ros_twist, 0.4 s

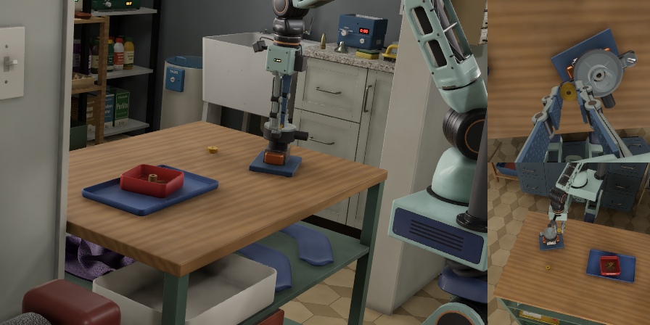R 504 64 1015, 1 0 -100, 32 -95 1, 24. Base. Camera -704 1561 1469, 63 -72 -28, -73 -67 10

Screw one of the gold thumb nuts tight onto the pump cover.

twist: {linear: {x: -0.001, y: -0.002, z: -0.002}, angular: {x: 0.00, y: 0.01, z: -0.31}}
gripper: {position: 0.039}
cmd_vel: {linear: {x: 0.000, y: 0.000}, angular: {z: 0.000}}
